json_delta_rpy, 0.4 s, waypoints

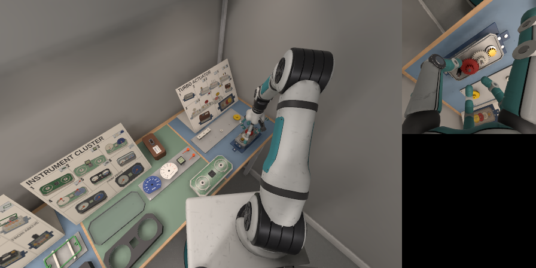R 582 -160 951, -2 0 -100, 75 66 -1, 55, tips 0 -36 147, 112 -36 129, 21 29 146, -20 29 146, -111 -36 131. Camera 14 179 1764, 56 -5 -83, -9 -100 0

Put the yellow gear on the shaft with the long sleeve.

{"arm": {"position": {"x": 77.2, "y": 17.6, "z": 16.9}, "rotation": {"roll": -0.1, "pitch": -0.2, "yaw": -0.9}, "grip": 0.39, "thumb": {"thumb_x": 0.0, "thumb_y": -2.9, "thumb_z": 0.0}, "index": {"index_x": -0.6, "index_y": -0.1, "index_z": 0.6}, "middle": {"middle_x": 1.6, "middle_y": 2.6, "middle_z": 0.0}, "ring": {"ring_x": -2.6, "ring_y": 2.5, "ring_z": 0.0}, "little": {"little_x": -1.6, "little_y": -0.8, "little_z": -1.6}}}
